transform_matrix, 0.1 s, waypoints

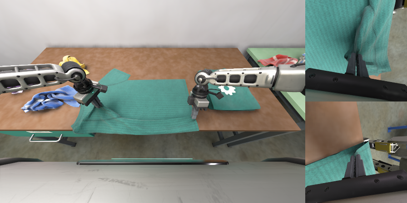R 329 -217 846, -46 0 -89, -89 0 46, 2. L 378 286 878, -8 0 -100, -94 34 8, 5. Base. Head 0 58. Camera 109 0 1342, 53 0 -85, 0 -100 0
right matrix: -0.004 -0.888 -0.459 0.329 -1.000 0.002 0.005 -0.217 -0.003 0.459 -0.888 0.846; gripper: 0.002
left matrix: -0.343 -0.935 -0.085 0.378 -0.939 0.345 0.001 0.286 0.029 0.080 -0.996 0.878; gripper: 0.005
base: 0.000 0.000 0.000
head: -0.001 1.011

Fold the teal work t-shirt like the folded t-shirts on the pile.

right matrix: -0.004 -0.871 -0.492 0.333 -1.000 0.002 0.005 -0.217 -0.003 0.492 -0.871 0.840; gripper: 0.000
left matrix: -0.347 -0.934 -0.087 0.385 -0.937 0.349 0.001 0.288 0.030 0.082 -0.996 0.863; gripper: 0.007
head: -0.002 1.010
